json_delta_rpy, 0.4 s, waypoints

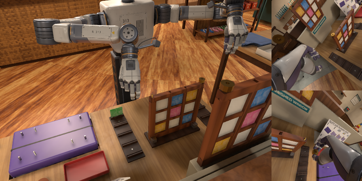R 587 -182 263, -1 0 -100, 93 -36 -1, 15, tips 15 31 124, 23 62 125, 5 61 125, -10 42 56, -22 42 51. L 563 276 348, 0 0 -100, -91 42 0, 25, tips 15 -26 125, 24 -67 125, 6 -67 125, -10 -40 66, -21 -39 60. Base. Camera 1135 -393 719, -74 29 -60, 38 92 -3

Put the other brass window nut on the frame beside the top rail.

{"right": {"position": {"x": 39.9, "y": 43.1, "z": 38.3}, "rotation": {"roll": 0.2, "pitch": -0.7, "yaw": 3.3}, "grip": 0.00, "thumb": {"thumb_x": 2.4, "thumb_y": 19.0, "thumb_z": -6.6}, "index": {"index_x": -1.7, "index_y": -10.6, "index_z": -3.7}, "middle": {"middle_x": 0.0, "middle_y": -9.3, "middle_z": -3.8}, "ring": {"ring_x": -0.1, "ring_y": 0.2, "ring_z": -0.2}, "little": {"little_x": 0.5, "little_y": -0.4, "little_z": 0.8}}, "left": {"position": {"x": -0.2, "y": 0.2, "z": -0.1}, "thumb": {"thumb_x": 0.2, "thumb_y": 0.7, "thumb_z": 0.1}, "index": {"index_x": 0.1, "index_y": -0.7, "index_z": 0.1}, "middle": {"middle_x": 0.0, "middle_y": -0.1, "middle_z": 0.0}, "ring": {"ring_x": 0.0, "ring_y": 0.0, "ring_z": 0.1}, "little": {"little_x": 0.4, "little_y": -0.1, "little_z": -0.6}}, "base": {"forward": 0.1, "left": -0.2, "turn_left": 0.0}}
